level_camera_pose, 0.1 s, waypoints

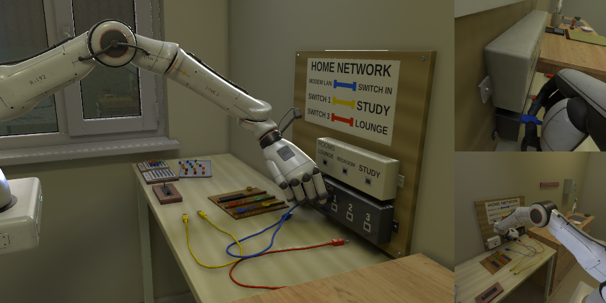R 238 395 950, 42 90 13, 28 0 -96, 1, tips 21 51 154, 26 81 157, 9 64 88, -15 61 79, -32 60 71. Base. Camera 462, 0 26 97, 100 0 0
R559599487542590513528500404001t500500500i500500500m500500500r500500500l500500500 B500500500

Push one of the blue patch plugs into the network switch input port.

R561598488541590513529500404000t506515494i503482490l501500501 B501500500
